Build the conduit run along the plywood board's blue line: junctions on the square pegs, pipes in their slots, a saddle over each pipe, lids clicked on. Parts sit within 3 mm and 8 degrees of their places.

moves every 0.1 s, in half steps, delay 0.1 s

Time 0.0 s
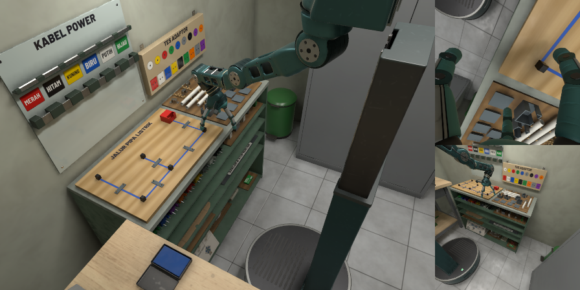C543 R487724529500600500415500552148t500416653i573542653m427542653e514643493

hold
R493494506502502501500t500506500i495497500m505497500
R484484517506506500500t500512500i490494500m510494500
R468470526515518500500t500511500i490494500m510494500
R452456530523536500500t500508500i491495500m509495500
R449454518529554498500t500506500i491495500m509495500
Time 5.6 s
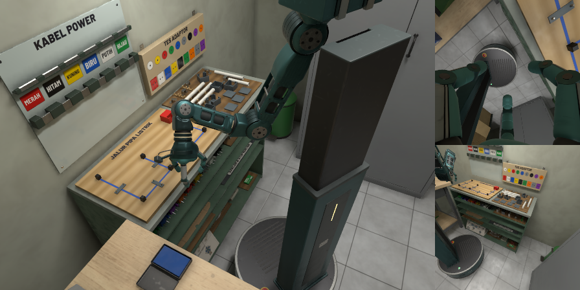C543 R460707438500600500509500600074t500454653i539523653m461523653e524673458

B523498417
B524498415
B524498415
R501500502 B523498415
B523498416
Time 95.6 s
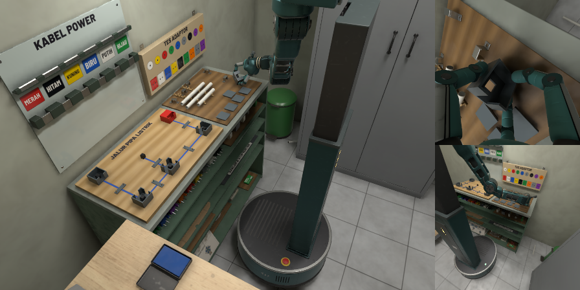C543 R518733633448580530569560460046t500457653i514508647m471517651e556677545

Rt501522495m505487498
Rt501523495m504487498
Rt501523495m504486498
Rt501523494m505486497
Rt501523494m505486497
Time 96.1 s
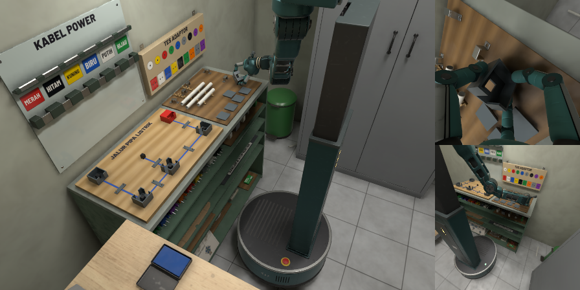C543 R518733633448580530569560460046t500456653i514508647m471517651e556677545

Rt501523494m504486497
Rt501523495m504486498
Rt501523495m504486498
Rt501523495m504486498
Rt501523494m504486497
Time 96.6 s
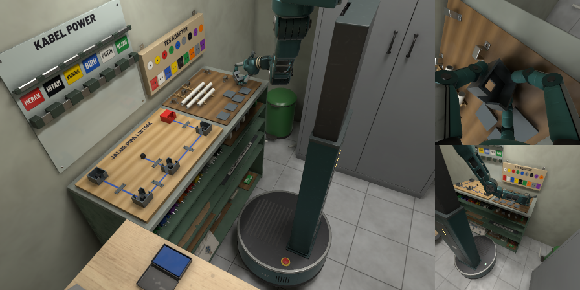C543 R518733633448580530569560460046t500456653i514508647m471517651e556677545

Rt501523494m504486497
Rt501523495m504486498
Rt501523495m504486498
Rt501523495m504486498
Rt501523495m504486498
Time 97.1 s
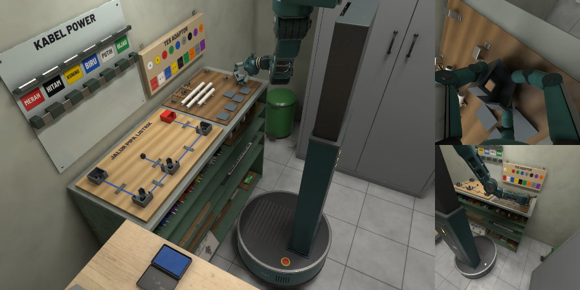C543 R518733633448580530569560460046t500456653i514508647m471517651e556677545

Rt501523494m504486497
Rt501523494m504486497
Rt501523495m504486498
Rt501523495m504486498
Rt501523495m504486498
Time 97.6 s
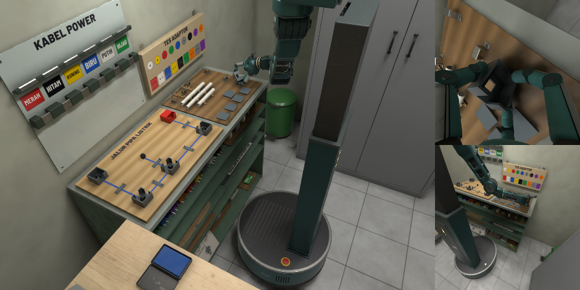C543 R518733633448580530569560460046t500456653i514508647m471516651e556677545

R497516488t501523495m504486498
R497498488t501523494m504486497
R494478487499498496500t501523494m505486497
R478450479504498493500t501521494m507484496
R455432467512496484500t501517495m512482495
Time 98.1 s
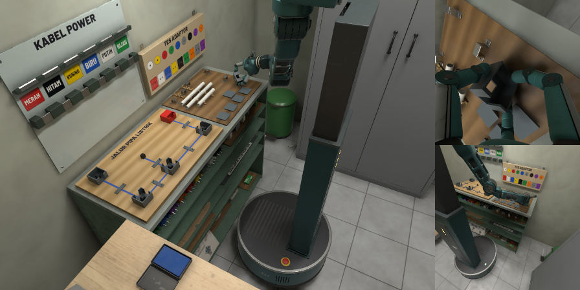C543 R517731631449581529570559460046t500462652i514508647m466520652e555678543

R428446441521492471500t501515496m514482495
R408470422530490460500t501515496m514482495
R397486414535490453500t501515496m514482495
R395492415534490451500t501515495m514482494
R396498417532488452500t501515495m514482494
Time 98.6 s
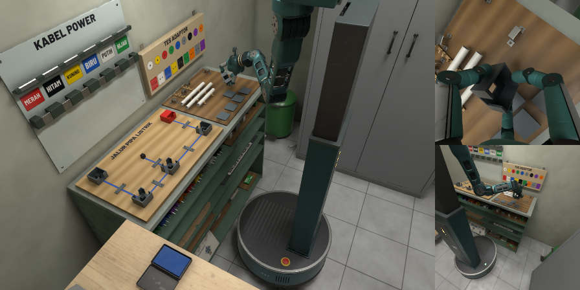C543 R499720616471585544587542476046t500464652i514508647m465520653e547686522

R400502418528488453500t501515495m514482494
R408506422526492458500t501515495m515482494
R417512432519494466500t501515495m515482494
R439520451513494478500t501515496m515482494
R465524470506496490500t501515496m515482494
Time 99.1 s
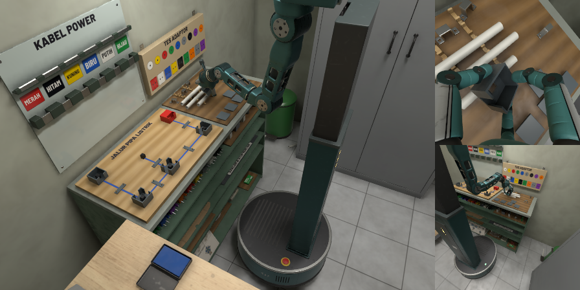C543 R474721595500577563599509490046t500464652i514508647m465520653e540687513

R486518487t501515496m515482494
R497506497500500500500t501515495m515482494
Rt501515495m515482494
Rt501515495m515482494
Rt501515496m515482494
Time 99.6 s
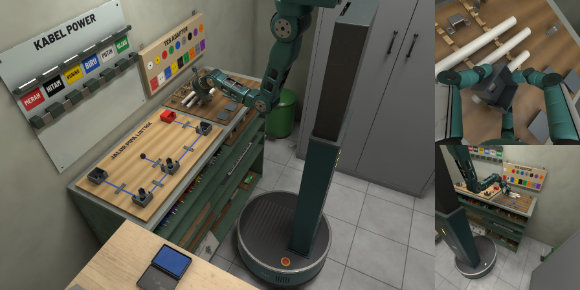C543 R470724591503575566600504491046t500464652i514508647m465520652e538687512

Rt501515496m516482494
Rt501515496m516482494
Rt501515495m516482494
Rt501515495m516482494
Rm516482494
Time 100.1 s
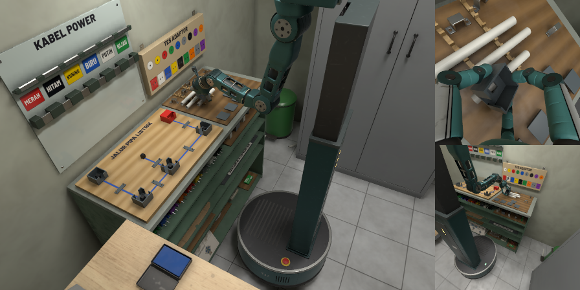C543 R470724591502576566600504491046t500464652i514508647m465520652e538687512

Rm516482494
Rm516482494
Rm516482494
Rm516482494
R500508506m516482494
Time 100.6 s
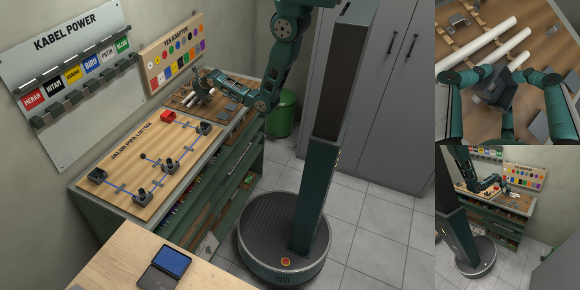C543 R470724591502576565600504491046t500464652i514508647m465520652e538687512

R499518511501502502500m517482494
R499530511t501515496m517483494
R498540509t501515496m517483494
R499542504500502500500i498500499m517482494
R501542502t501514496i497499498m517483494
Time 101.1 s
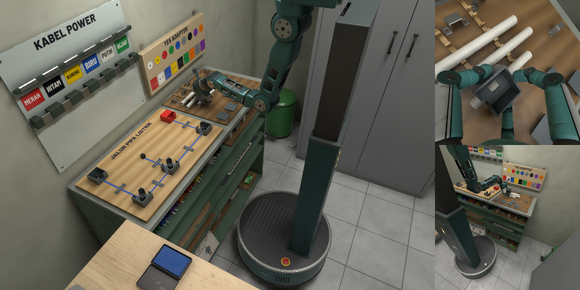C543 R469728593502575566599505491047t500464652i516509648m465520652e538687513

R499530502t501514496m517483494
R497510503t500511498i495497499m514492496
Rt500508499i495497499
Rt500507499i494497499m507496498
Rt500505500i497499501m505497499
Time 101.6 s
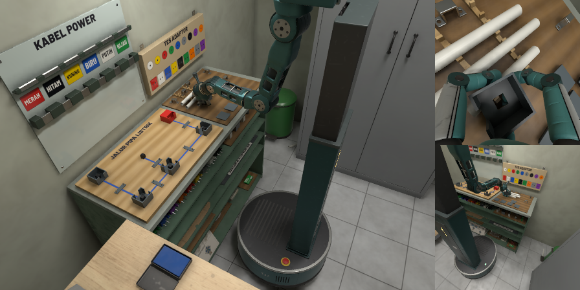C543 R469734593503575566599505490016t500481649i511506646m485509647e538687513

Rt500502501i502501503m502499501
Ri504502503m500500501
Rt500501500i504502503m500500501
Rt500495500i499500500
Rt500494499i499499499
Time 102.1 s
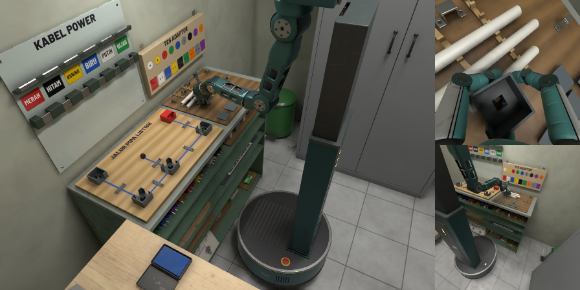C543 R469733593503575566599505490017t500481650i512507649m484509649e538687513

hold
Rt500496500
Rt500499501
hold
Rt500501500
Rt500501500
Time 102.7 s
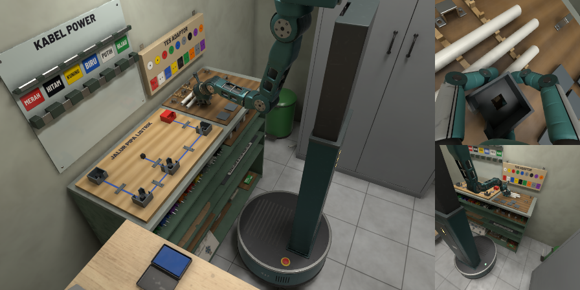C543 R470733593503575566599505490020t500475650i511506648m485509650e538687513

hold
hold
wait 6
R500500500496500501500
R501498502490500501500
R499496502484500500500
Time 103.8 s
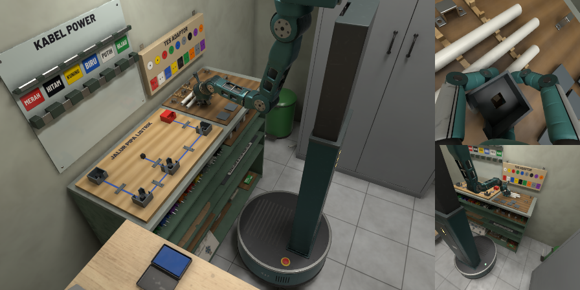C543 R470733593503576564599505490020t500476650i511506648m485509650e538687513

R499496502479500500500m500500499
R501494502475500501500
R501494502474500503500
R501492502474500503500
R502492501475500501500
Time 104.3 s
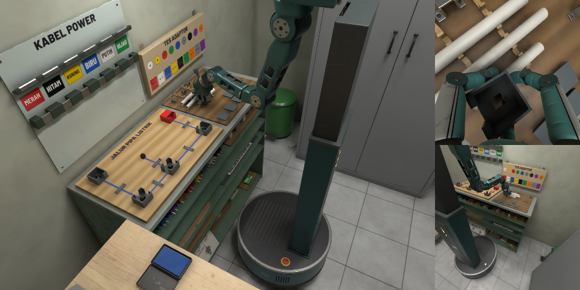C543 R469732593502588547599504489020t500476651i511506648m485509649e535685518

R502492501473500501500
R502492499473500501500
R502490499473500501500
R503490497473500501500
R505490496473500501500
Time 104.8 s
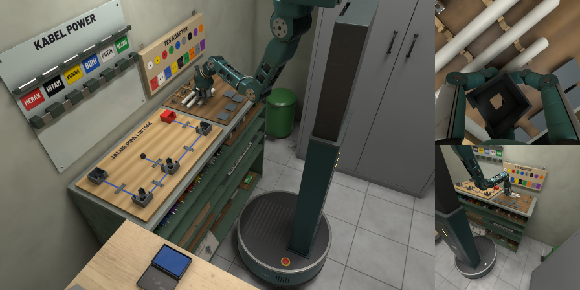C543 R470730592501597525599502488020t500476651i511506648m484509649e531683526

R506488498475500501500
R505488496475500501500
R505488496477500500500
R505490495484500500500
R505492495490500501500
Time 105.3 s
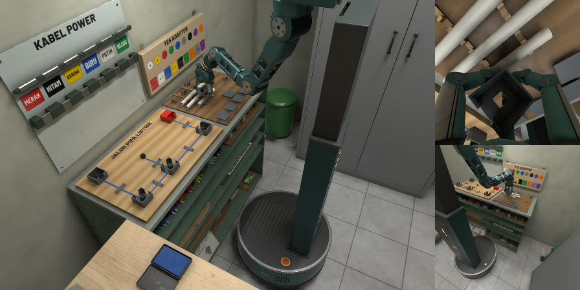C543 R471727590500600503599500488020t500476651i511506648m484509649e528679534

hold
hold
hold
R496490495
R490480488
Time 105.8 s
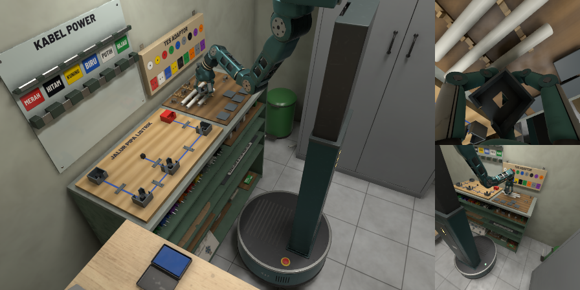C543 R472727590500600500599500488020t500476651i511506648m484509649e528678535

R480476474500498500500
R470480459500494500500
R458484445500490500500
R449488435499486498500
R445494430499484498500
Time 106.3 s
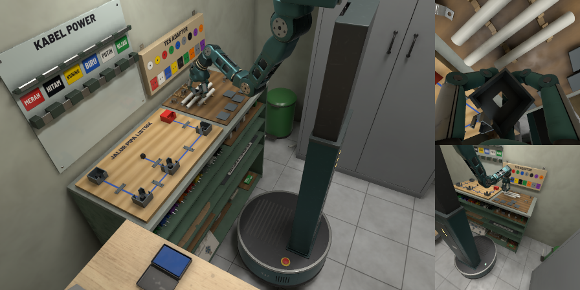C543 R464721580500600500600500493020t500476651i511506648m484509649e526679532

R445498430500482500500
R445500428498482501500
R445498428498484501500
R445498428498484501500
R445500428501482502500
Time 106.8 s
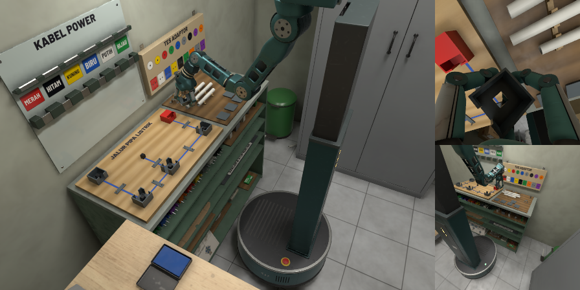C543 R449721561501600500600499509020t500475651i511506648m484509649e520679526

R445500430501482502500
R445502430500482500500
R445502428498484501500
R445504428498484501500
R445510430498484501500
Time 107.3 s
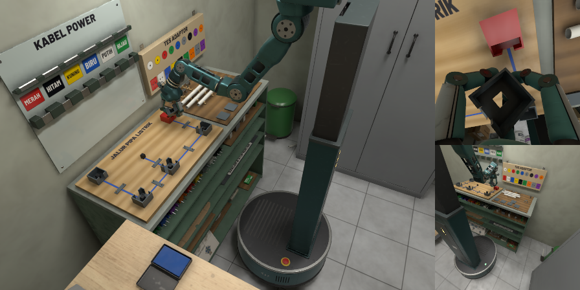C543 R435721541500600500597500525020t500476651i511506648m484509649e512676520

R445514430500484500500
R448520433500484500500
R452526439501486502500
R464534454499492502500
R477540469
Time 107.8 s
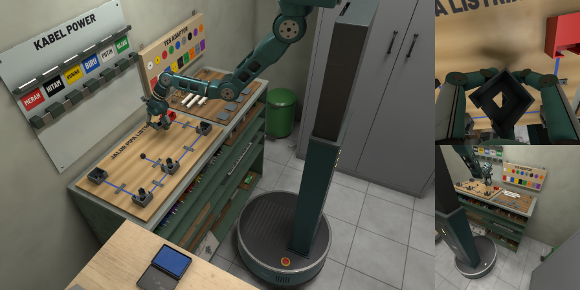C543 R421727524501600500592499538020t500475651i511506648m484509649e502671515

R490536486500498500500
R496526495
R500514500
hold
hold
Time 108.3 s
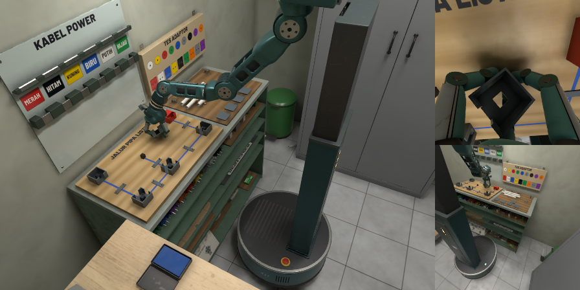C543 R419734521501600500592499539020t500475651i511506648m484509649e499669513

hold
Rt500496502i514508505m491505504
Rt500490502i519511505m486508504
Rt500485501i521512503m483510502
Rt500483500i518510500m483510500
Rt500483500i517510500m483510500
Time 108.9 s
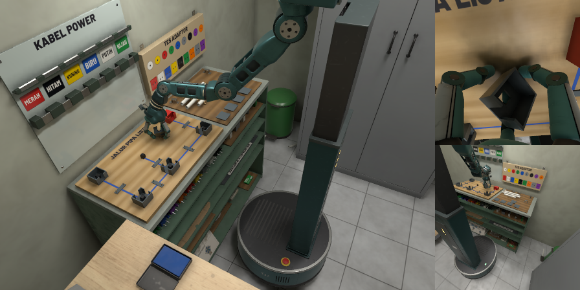C543 R419734521501600500592499539049t500466652i528516653m472516653e499669513

Rt500484500i516509500m484509500
Rt500489500
hold
hold
hold
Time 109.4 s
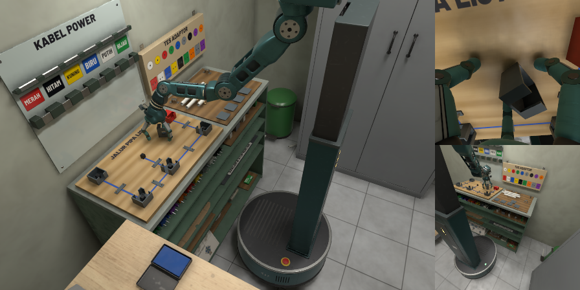C543 R419734521501600500592499539095t500444652i548528653m452528652e499669513

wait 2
R501500498
R503500495
R504500493
R505500495
R505500495
R505500495
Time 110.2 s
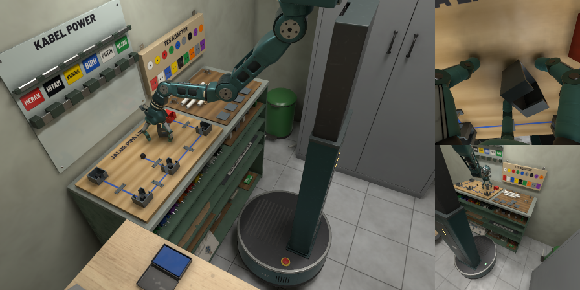C543 R420734520501600500592499539096t500444652i549528652m451528652e500670513

R502498493
R502500493
R505500495
R505500495
R505500495
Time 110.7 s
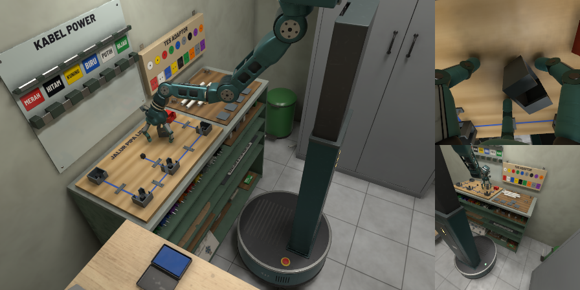C543 R421734518501600500592499539096t500444652i549528652m451528652e501671512

R505500495
R505500495
R503500495
R503500495
R505500495
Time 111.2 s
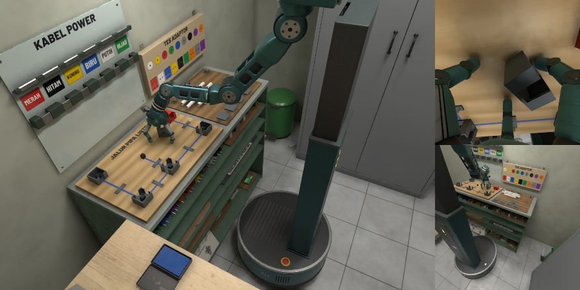C543 R422734517501600500592499539096t500444652i549528652m451528652e502672511

R505500495
R505500495
R505500495
R504500493
R504498493
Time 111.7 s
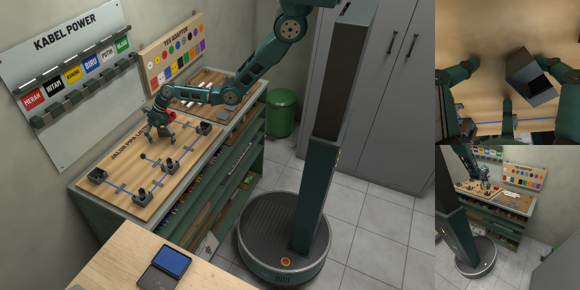C543 R423734515501600500592499539096t500444652i549528652m451528652e504673510

R505500495
R503500495
R503500495
R505500495
hold
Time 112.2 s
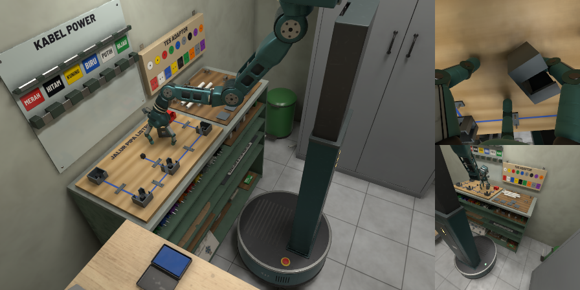C543 R424734514501600500592499539096t500444652i549528652m451528652e505674510

hold
hold
R499494511498500501500t500503500i498499500m503499500
R498486523496500501500t500509500i493496500m507496500
R498476536490498503500t500502500i497499500m503498500
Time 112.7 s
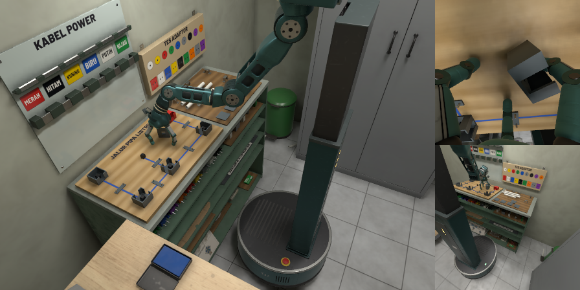C543 R424733514501600500592500539095t500444652i549528652m452528652e505674510

R500472546482498503500t500507499i490494499m509495499
R498472546476496503500t500504500i497498500m503498500
R499476542471496502500t500505500i496498500m503498500
R499478535469496502500t500506499i493496499m508496499
R500480529469496502500t500501500i499499500m501500500
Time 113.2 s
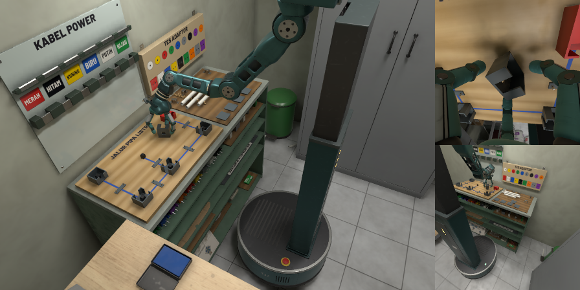C543 R424727523499599485591507541077t500453652i541523652m460523652e503671519

R498482523472494504500
R499484519474496503500t500498501
R501484512480498502500
R500486508486498502500
R499490504
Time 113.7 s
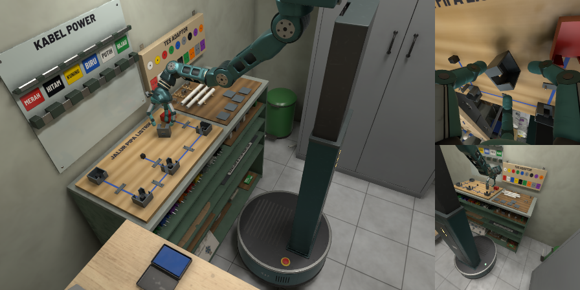C543 R424722529497591459589521540074t500454652i539522652m461523652e499664530

hold
R500500500500500500500
hold
R500500500
Ri494496500
Ri496498502
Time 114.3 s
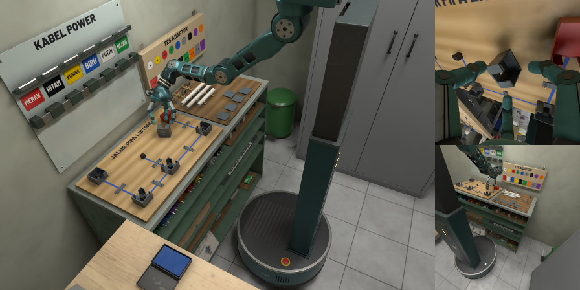C543 R424721530497590456589523540074t500454652i539523652m461523652e498662531

Ri496498502
Ri496497501
Ri494496500
Ri493496500
Ri493496500
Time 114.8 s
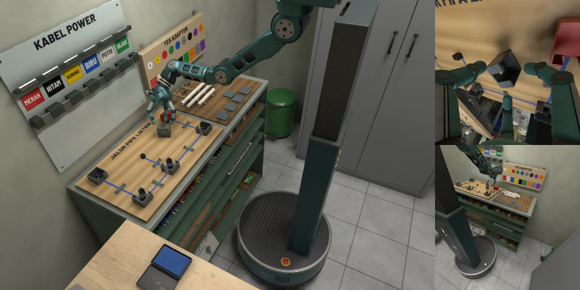C543 R424721530497590456589523540069t500454653i532519654m461523652e498663531

Ri493496499
Ri493496499
Ri493496499
hold
hold
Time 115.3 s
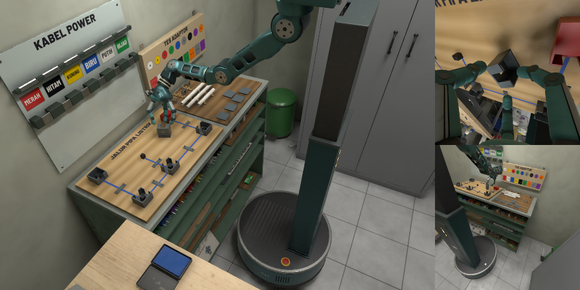C543 R424721530497590456589523540061t500454653i522512653m461523652e498663531

hold
R500508500
R500516500499500498500
R500522500
R500524500
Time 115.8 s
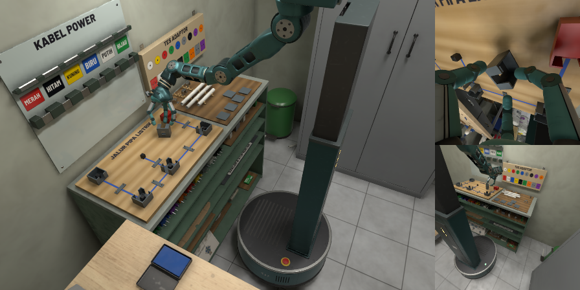C543 R424722530498590456589522540059t500454653i519511653m461523652e498662531

R502524499
R500516500
hold
R500502500
hold
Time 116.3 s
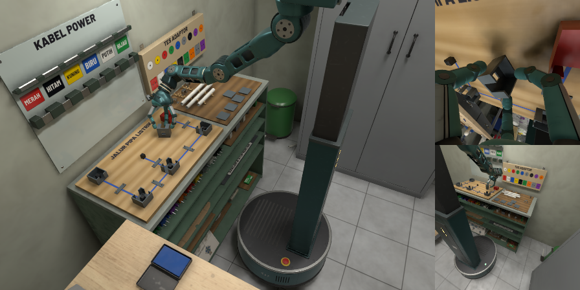C543 R424727530498590456589522540059t500454653i519511653m461523652e496660532

hold
Rt500503500i506504500m502499501
Rt500508500m507496501
Rt500512500m510494500
Rt500512500m511494500
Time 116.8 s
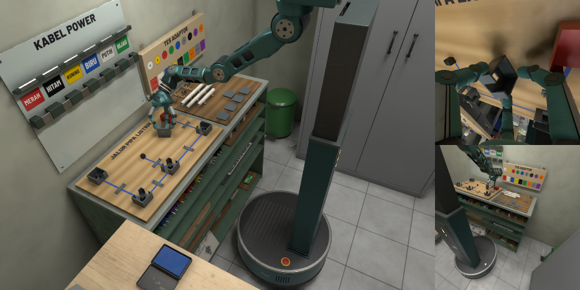C543 R424727530498590456589522540056t500459653i524514653m464521653e496660532

Rt500503499i495497498m504498498
Rt500508497i487492495m512493496
Rt500514495i481489491m520489492
Rt500516495i484491492m521488493
Rt500517495i490494495m521488493
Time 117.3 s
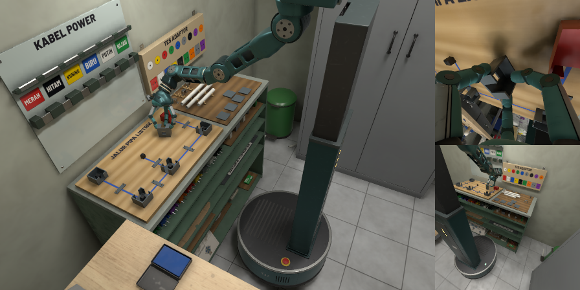C543 R424727530498590456589522540042t500462652i510506646m466519652e496660532

Ri496498499
hold
hold
R499482498501498502500
R498464492504496505500
